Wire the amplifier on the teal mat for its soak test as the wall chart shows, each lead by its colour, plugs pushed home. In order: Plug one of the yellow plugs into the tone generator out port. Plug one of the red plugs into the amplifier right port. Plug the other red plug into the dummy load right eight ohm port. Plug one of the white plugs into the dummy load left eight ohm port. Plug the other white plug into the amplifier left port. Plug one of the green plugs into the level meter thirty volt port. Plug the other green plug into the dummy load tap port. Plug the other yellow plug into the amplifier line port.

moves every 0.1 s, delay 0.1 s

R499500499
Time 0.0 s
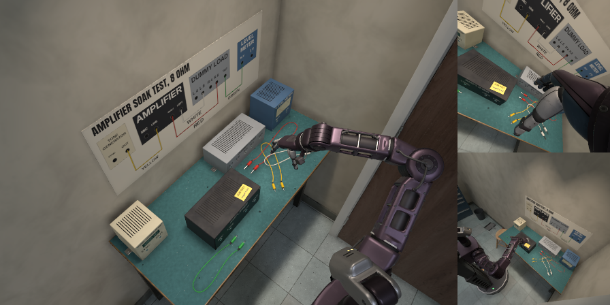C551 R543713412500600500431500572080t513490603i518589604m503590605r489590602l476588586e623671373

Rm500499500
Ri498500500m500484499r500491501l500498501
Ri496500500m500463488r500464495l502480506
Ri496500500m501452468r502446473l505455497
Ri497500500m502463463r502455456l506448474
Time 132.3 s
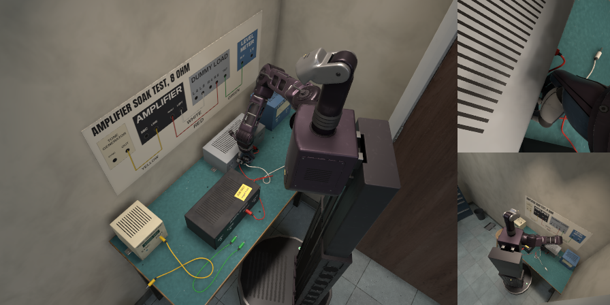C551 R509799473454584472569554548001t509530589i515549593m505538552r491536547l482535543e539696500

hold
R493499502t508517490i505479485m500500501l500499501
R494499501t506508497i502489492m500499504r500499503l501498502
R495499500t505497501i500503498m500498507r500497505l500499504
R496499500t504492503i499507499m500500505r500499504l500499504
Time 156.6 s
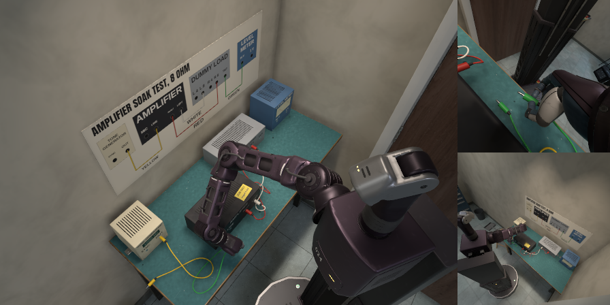C551 R497785368499596528590513459001t514528590i515547592m505537553r491535548l482535543e500698405

R476467482r500501499e481479489
R483476487e485481491
R489483491e489485493
R495491495
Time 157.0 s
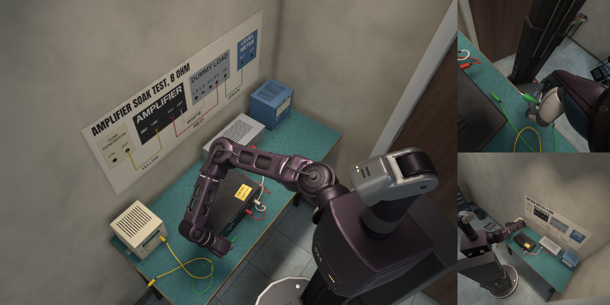C551 R489774362499596528590513459001t514528590i515547592m505537553r491535547l482535543e495692402

R499497498
hold
hold
hold
B501502495
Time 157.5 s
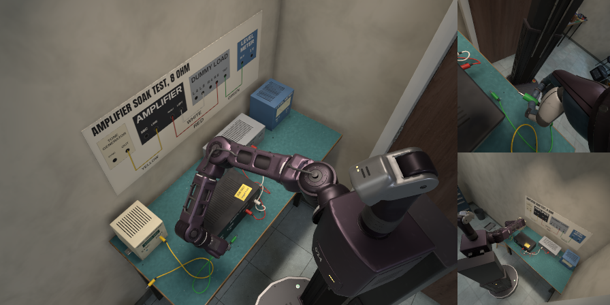C551 R487772362500596528590512459001t514528590i515547592m505537553r491536547l482535543e493690401

B504506485
B507511474
B509515464
B511519455
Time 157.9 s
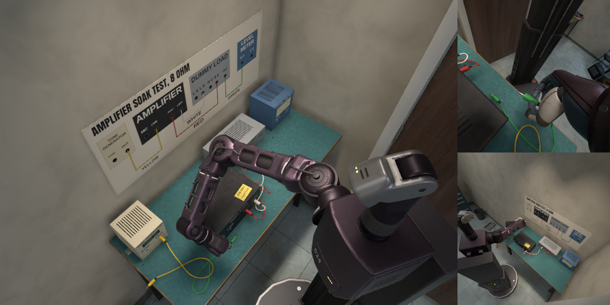C551 R489772363502596528588512453001t514528590i515547592m505537553r491536547l482535543e497690403

B514523446
B517527438
B519529431
B520530426
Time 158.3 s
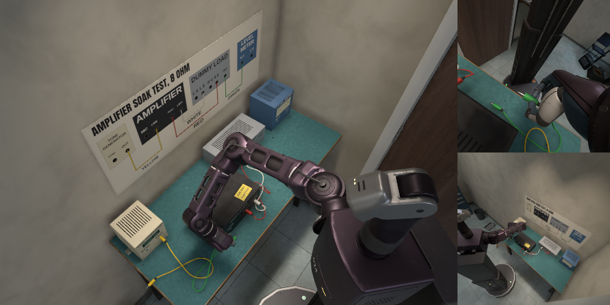C551 R493772367506596528580512441001t514528590i515547592m505537553r491536547l482535543e506690404

B521532421
R500500500 B522534419
B522534419
B522534418
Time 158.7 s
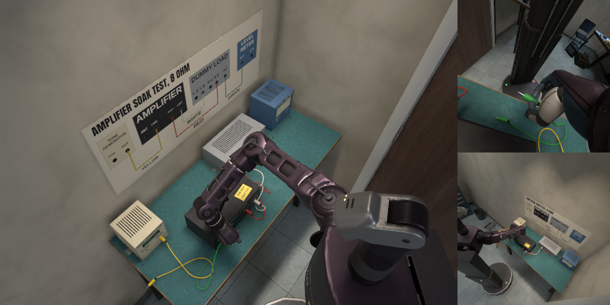C551 R501772371512596525564512424001t514528590i515547592m505537553r491536547l482535543e521690404

B522533420
B521532423
B520530427
B518528433
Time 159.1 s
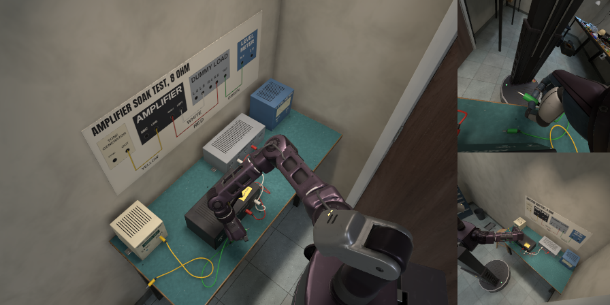C551 R509772373517596522544512411001t514528590i515547592m505537553r491536547l482535543e536690401

B516525441
B513521449
B511518457
B508514467
